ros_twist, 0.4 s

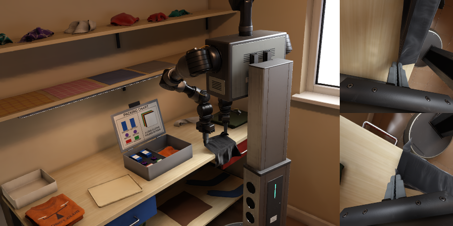R 391 -159 846, -1 0 -100, -80 60 1, 2. L 348 33 847, 0 0 -100, -97 -22 0, 2. Base. Camera -1105 1079 1746, 81 -45 -36, -51 -86 -7

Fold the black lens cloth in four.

right_twist: {linear: {x: 0.181, y: 0.043, z: -0.016}, angular: {x: 0.00, y: 0.00, z: 0.00}}
right_gripper: {position: 0.002}
left_twist: {linear: {x: 0.181, y: 0.041, z: -0.016}, angular: {x: 0.00, y: 0.00, z: 0.00}}
left_gripper: {position: 0.000}
cmd_vel: {linear: {x: 0.000, y: 0.000}, angular: {z: 0.000}}
